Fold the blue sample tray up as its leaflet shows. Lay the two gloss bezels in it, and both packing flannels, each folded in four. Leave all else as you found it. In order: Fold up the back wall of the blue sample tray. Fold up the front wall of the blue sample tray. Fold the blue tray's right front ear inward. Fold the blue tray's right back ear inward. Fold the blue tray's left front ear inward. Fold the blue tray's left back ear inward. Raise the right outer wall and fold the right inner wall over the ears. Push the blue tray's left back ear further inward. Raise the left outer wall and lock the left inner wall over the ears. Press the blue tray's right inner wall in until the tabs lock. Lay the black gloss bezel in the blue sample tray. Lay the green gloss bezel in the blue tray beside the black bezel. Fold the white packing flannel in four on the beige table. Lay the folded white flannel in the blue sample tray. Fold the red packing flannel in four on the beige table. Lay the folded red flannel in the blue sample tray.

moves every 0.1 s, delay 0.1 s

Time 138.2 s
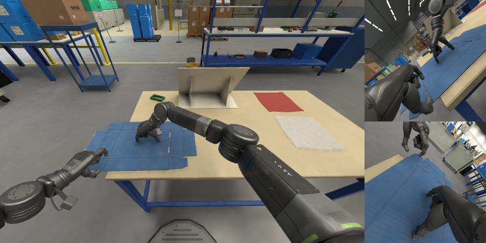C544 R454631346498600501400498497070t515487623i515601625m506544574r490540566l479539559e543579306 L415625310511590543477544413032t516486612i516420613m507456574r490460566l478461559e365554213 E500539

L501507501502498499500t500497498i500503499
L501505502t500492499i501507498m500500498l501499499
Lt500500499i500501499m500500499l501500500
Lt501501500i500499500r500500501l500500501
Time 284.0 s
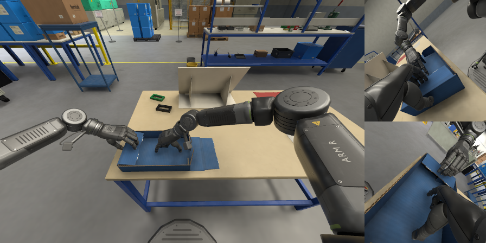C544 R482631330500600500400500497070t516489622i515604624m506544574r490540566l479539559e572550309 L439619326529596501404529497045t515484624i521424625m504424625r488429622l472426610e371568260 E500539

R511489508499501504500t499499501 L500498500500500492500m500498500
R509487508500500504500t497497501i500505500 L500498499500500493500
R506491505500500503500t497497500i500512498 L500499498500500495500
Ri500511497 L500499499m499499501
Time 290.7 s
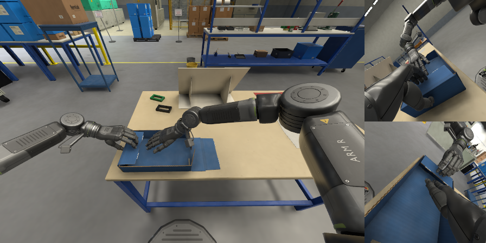C544 R484627330500600500400500498030t555604574i526643597m504653602r483645597l460623585e574547308 L439619327541591501409541498049t515485624i521422625m504421626r488421622l473419610e371570258 E500539

R500499498
Lm500502500
hold
hold
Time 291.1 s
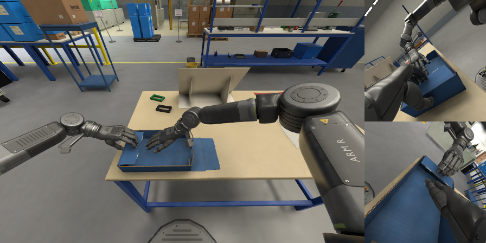C544 R484627330500600500400500498030t555604574i526643597m504653602r483645597l460623585e574547308 L439619327541591501409541498049t515485624i521422625m504421625r488421622l473419610e371570258 E500539

Rt501500500
Rt513490505i498495506m500490509r500497503
Rt523464522i494483516m499452524r501475518l501490509
Rt511435539i491474521m500408506r504424517l506456519
Rt474415543i491469519m502409466r507403479l515424498
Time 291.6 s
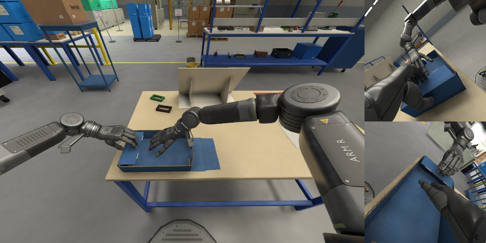C544 R484627330500600500400500498029t574582588i522632609m504619623r483627611l461616592e574547308 L439619327541591501409541498049t515485624i521422625m504421625r488421622l473419610e371570258 E500539

Rt444420527i495478511m503445450r506430450l516433467
Rt452449509m502484466r503474457l504464458
Rt468475498l506492477
Rt488490497r500500494l504500494
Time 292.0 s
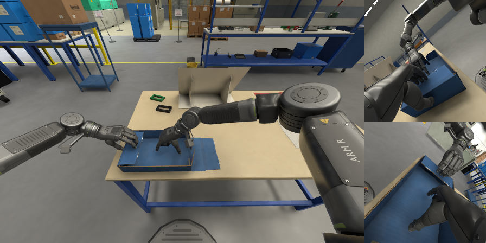C544 R484627330500600500400500498066t524494625i515606623m506544576r490540570l476539565e574547308 L439619327541591501409541498049t515485624i521422625m504421625r488421622l473419610e371570258 E500539

Rt494496499m500500499l502501496
hold
Rl501500498
hold
hold
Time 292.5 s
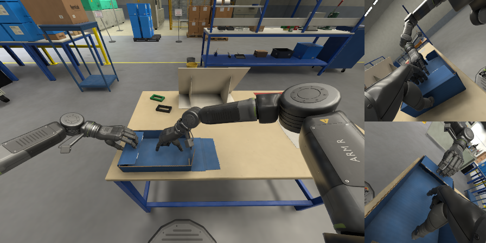C544 R484627330500600500400500498072t515488623i515605623m506544574r490540566l479539560e574547308 L439619326541591501409541498049t515485624i521422625m504421625r488421622l473419610e371570258 E500539

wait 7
Lm499502500
hold
hold
hold
hold
hold
Lm501502500
hold
hold
hold
hold
R500501499
R501505500500499500500
R501508500
R501507500e498505501
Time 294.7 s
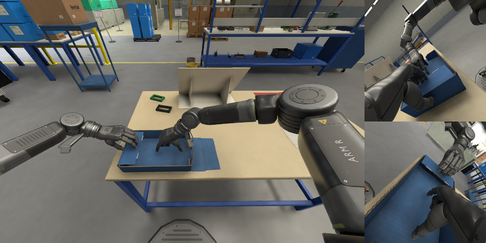C544 R484629330500600500400500497072t515488623i515605623m506544574r490540566l479539560e574548308 L439619327541591501409541498049t515485624i521422625m504421625r488421622l473419610e371570258 E500539

R500504499500500501500e497501501
R501501499e500500500
hold
Lm500501500
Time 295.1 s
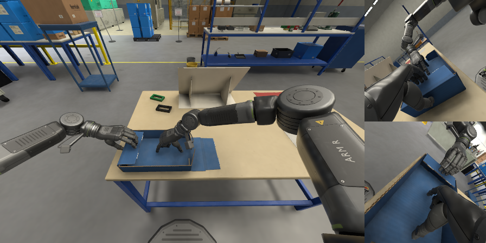C544 R484630330500600500400500497072t515488623i515605623m506544574r490540566l479539560e573549308 L439618326541591501409541498049t515485624i521422625m504422625r488421622l473419610e371570258 E500539

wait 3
R500501499
R500504499
R501507499
R501507499
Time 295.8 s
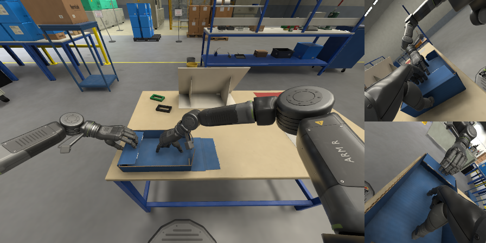C544 R483631330500600500400500497072t515488623i515605623m506544574r490540566l479539560e573550308 L439619326541591501409541498049t515485624i521422625m504422625r488421622l473419610e371570258 E500539

R502508499
R502509499 Lm500500501
Rt500502501
hold
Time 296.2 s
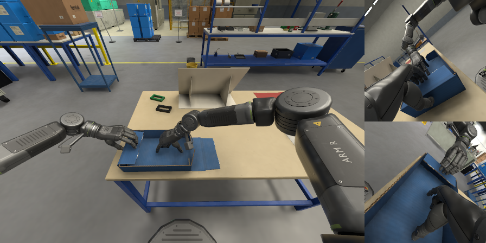C544 R483632331499600500400499497073t515486622i515605623m506544574r490540566l479539560e573551309 L439619327541591501409541498049t515485624i521422625m504422626r488421622l473419610e371570259 E500539

Rt500503501
Lm500500499
R503509499t500504501
R503510499i500499500
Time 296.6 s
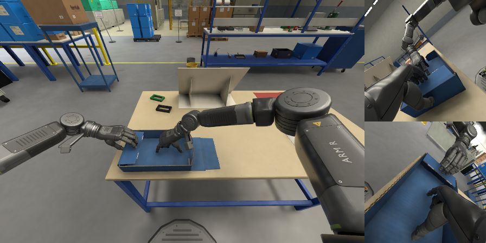C544 R483632331499600500400499497073t515486622i515605624m506544574r490540566l479539560e573551309 L439619327541591501409541498049t515485624i521422625m504421625r488421622l473419610e371570259 E500539

R503511499i500498501
Rt500505502i500496501
Ri500495501
Rt500506502i500494502
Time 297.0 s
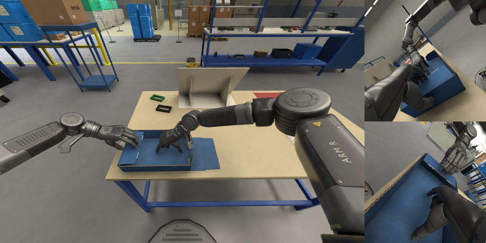C544 R483632331499600500400499497074t515486622i515605624m506544574r490540566l479539560e573551309 L439619327541591501409541498049t515485624i521422625m504421625r488421622l473419610e371570259 E500539

Rt500507502i500493502
Ri500491502
Rt500508502i500490502
Ri500489503
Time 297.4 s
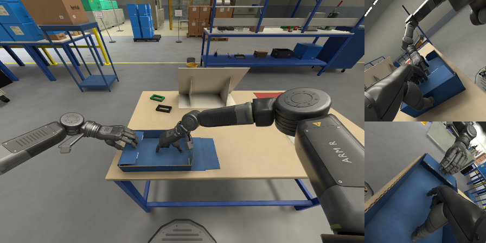C544 R483632331499600500400499497074t515485622i515604624m506544574r490540566l479539560e573551309 L439619327541591501409541498049t515485624i521422625m504421625r488421622l473419610e371570259 E500539

Rt500509503i500488503
Ri500487503
Rt500510503
Rt500511503
hold
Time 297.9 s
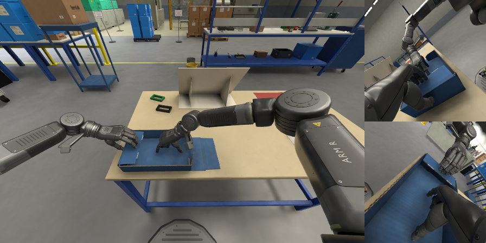C544 R483632331498600500400498497073t515485622i515603624m506544574r490540566l479539560e573551309 L439619327541591501409541498049t515485624i521422625m504421625r488421622l473419610e371570259 E500539

Rt500512503
Lm501501501
Rt500513503
Rt500512503
Rt500511503 Lm500501500
Rt500510502
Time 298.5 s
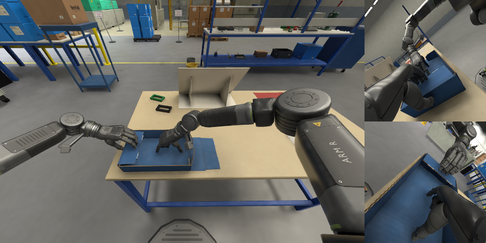C544 R483632331499600500400499497073t515486622i515603624m506544574r490540566l479539560e573551309 L439618327541591501409541498049t515485624i521422625m504421626r488421622l473419610e371570259 E500539

Rt500508502
Rt499507501
Ri501488503
L503501500499500503500
L505501499499500507500
L505503500499500510500
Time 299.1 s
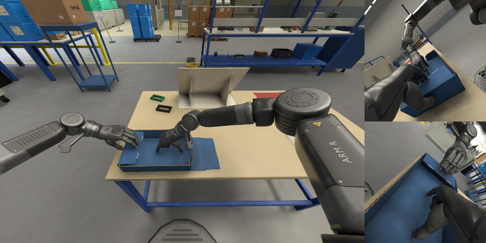C544 R483632331499600500400499497073t515486622i516604624m506544574r490540566l479539560e573551309 L439619327539592501408539497049t515485624i521422625m504421626r488421622l473419610e371570259 E500539

L504504500500500511500
L503506501500500510500m500502499
L502506501500500509500
Ri500487503 L501506501500500508500t500499500m500501500r500503500l500502500
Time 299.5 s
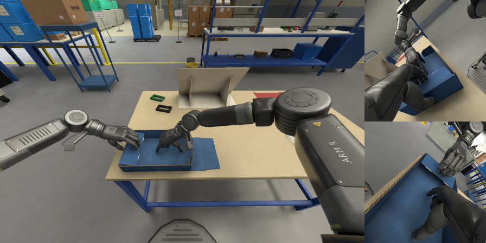C544 R483632331499600500400499497073t515486622i516604624m506544574r490540566l479539560e573551309 L440620327527596501404527497048t515485624i521422625m504422625r488421622l473419610e372569261 E500539

L500506500500500508500t500493500i500503500m500501500r500506500l500506500
L500507500500500507500t501492500i500504500
L500507500499500507500
L500507500499500506500
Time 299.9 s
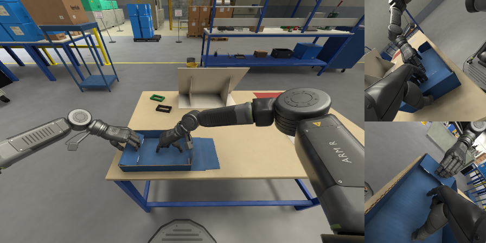C544 R483632331499600500400499497073t515486622i515604624m506544574r490540566l479539560e573551309 L439623327518598501402518497042t515480624i521424625m504423624r488426622l473425610e372568262 E500539

L500507501500500506500
L500507500500500505500m500501501
L499506500t500496499i500504499m500504500r500502500l500502500
L499505500499500502500i500505499r500504500l500503500
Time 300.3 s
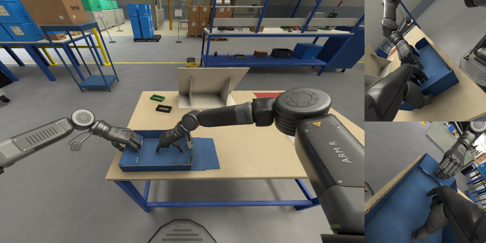C544 R483632331499600500400499497073t515486622i515604624m506544574r490540566l479539560e573551309 L439625327511599500401511497039t516478624i521425625m504423625r488427622l473425610e373568263 E500539

Li500505500m500504500r500504500l500503500
Rt498507502 Lt499497500r500501500
L500501500500501501500r500501500l500502500
Lt500496500i500503500m500502500r500501500l500502500
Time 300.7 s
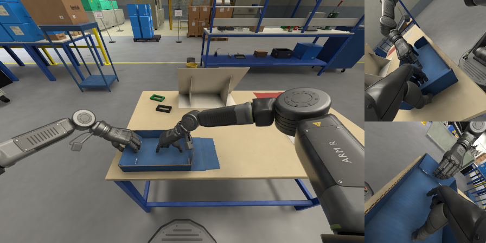C544 R483632331499600500400499497073t515485621i515603624m506544574r490540566l479539560e573551309 L438626326510600500401510497034t515476624i521428625m504427625r488429622l473428610e373568263 E500539

Li500504500m500503500l500502500
L500501501500500500500t500496499r500502500l500502500
Lt500495499i500505499m500504499l500502500
Lt500493499i500505499m500504499
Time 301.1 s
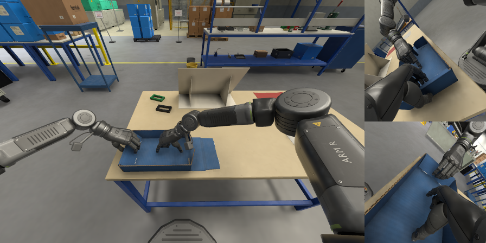C544 R483632331498600500400498498073t515485622i515603624m506544574r490540566l479539560e573551309 L438626327509600500400509498031t515475624i521429626m504428625r488430622l473431610e373568264 E500539

Lt500496499i500504499m500503499
Lt499497500i500503500
Lt499499500i500502500m500501500
Rt499507501 Lt499500500
Li500501500
Lt500501500
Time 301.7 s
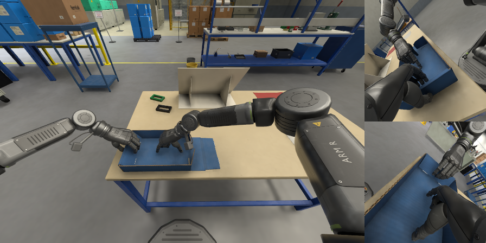C544 R483632331499600500400499497073t515486622i515603624m506544574r490540566l479539560e573551309 L438626327509600500400509498031t515476624i521429626m504429625r488431622l473432610e373568264 E500539

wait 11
Li500501500
hold
hold
hold
L501503501500499501500
L501504501500499503500t500496499i500503499
L500505501500500504500t501494499i500504499m500502499r500501500
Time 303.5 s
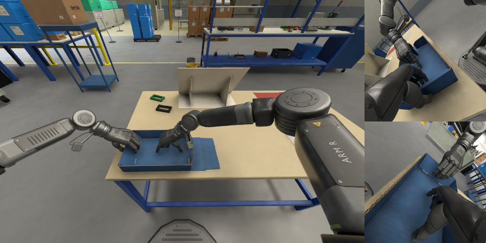C544 R483632331499600500400499497073t515486622i515603624m506544574r490540566l479539560e573551309 L438626327509600500400509497032t515476624i521429626m504429625r488431622l473432610e373568264 E500539

L499505501500500504500t501494499i500504499m500503499l500501500
L499505500500500503500t500495499r500502500
L499504500500500503500t500494499i500504499
L498503500t500494499i500504499m500502500
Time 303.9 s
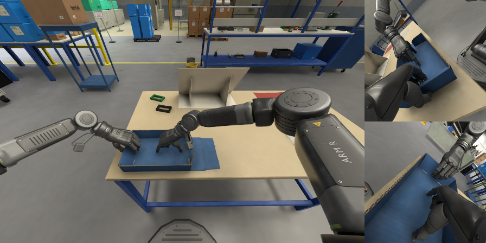C544 R483632331499600500400499497073t515486622i515603624m506544574r490540566l479539560e573551309 L437628327505600500400505497026t515472623i521432625m504431624r488432622l472433610e373568264 E500539

L498503500499500503500t500494499i500505499m500503500r500502499l500501500
L498503500499500503500t500493499m500503500
L498502500500500503500t501493498i499506499m500504499r500502499l500502500
L497502500500500502500t501492498i499507499m500505499
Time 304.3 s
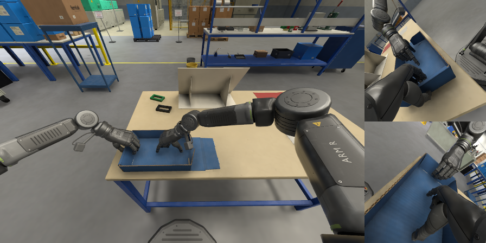C544 R483632331499600500400499497073t515486622i515603624m506544574r490540566l479539560e573551309 L437628327502600500400502497021t515469623i521433624m504432625r488433621l472434610e373568265 E500539

Lt501491498i499508499
L497502501t501491498i500509498m500506499
Lt501490497i500510497
Lt501489496i500511497
Lt501488496m500507498r500503499
Lt501487496i499511497
Lt501486496i499512497
Ri501488503 Lt501485495m500508498
Lt501484494i500513496m501508497
hold
Lt501482494i500514496m501509497
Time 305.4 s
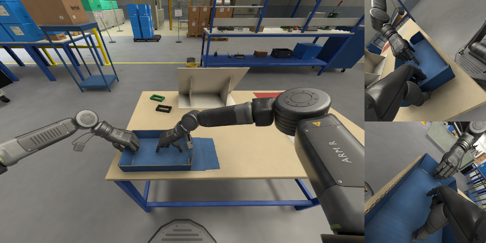C544 R483632331499600500400499497073t515486622i515604624m506544574r490540566l479539560e572551309 L436628327501600500400501497019t515467623i521433625m504433625r487433621l472435610e373568265 E500539

hold
Lt502480493i499515496m500509497r500504499
Lt502479492i499516496
hold
Lt502478491i499517495m500510497r501504499
Lt502477490i499518494
Lt502476489m500511496
Lt502475489i500519494
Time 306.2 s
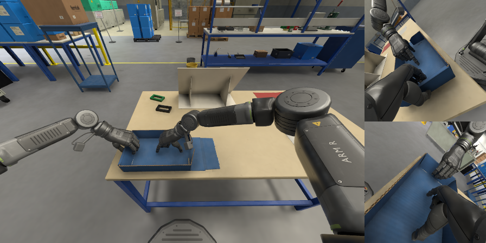C544 R483632331499600500400499498073t515486622i515604624m506544574r490540566l479539560e572551309 L436628327501600500400501497018t515467623i521433625m504433625r488434621l472435610e373568265 E500539

Lt502474489
Lt503473488i499520493m501512496r500505499
hold
hold
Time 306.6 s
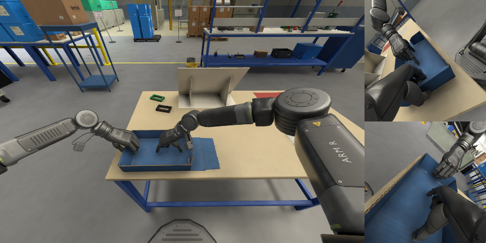C544 R483632331499600500400499498073t515486622i515604624m506544574r490540566l479539560e572551309 L436628327501600500400501497018t515467623i521434625m504433625r488434621l472435610e373568265 E500539

hold
hold
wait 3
Ri500488503
hold
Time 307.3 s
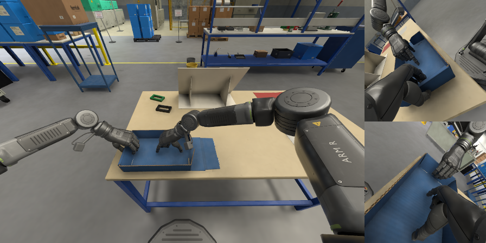C544 R483632331499600500400499498073t515486622i515604624m506544574r490540566l479539560e572551309 L436628327501600500400501497018t515467623i520434625m505433625r488434621l472435610e373568265 E500539

hold
hold
hold
hold
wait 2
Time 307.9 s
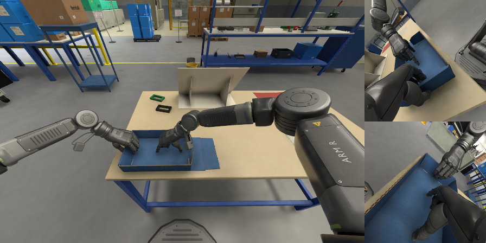C544 R483632331499600500400499497073t515486622i515604624m506544574r490540566l479539560e572551309 L436628327501600500400501497018t515466623i520434625m505434625r488434621l472435610e373568265 E500539

hold
hold
hold
hold
hold
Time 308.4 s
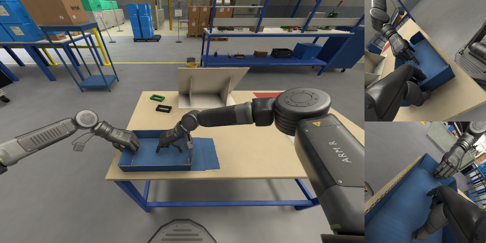C544 R483632331499600500400499497073t515486622i515604624m506544574r490540566l479539560e572551309 L436628327501600500400501497017t515466623i520434625m505434625r488435621l472435610e373568265 E500539

hold
hold
hold
Lt502474488i500517494r500504499
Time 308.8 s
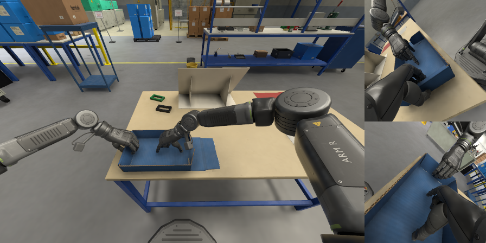C544 R483632331499600500400499497073t515486622i515603624m506544574r490540566l479539560e573551309 L436628327501600500400501497015t515465622i520436624m505435624r488436621l472435610e373568265 E500539

Lt502471487i500520493m500512495l500502500
Ll500504500
hold
Lt502471487m500511497r501504499
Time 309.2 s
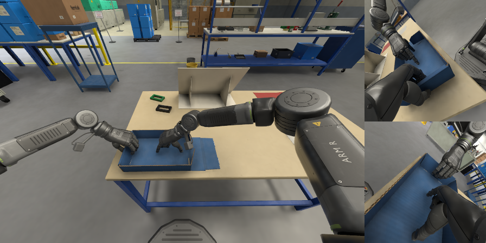C544 R483632331499600500400499497073t515486622i515603624m506544574r490540566l479539560e573551309 L436628327501600500400501497010t515464622i522438624m504438623r488438620l472438610e373568265 E500539

hold
Lt502473487i499516494m500509497r500501500l500502500
Li499516494m500509496r500501500l500503500
hold
hold
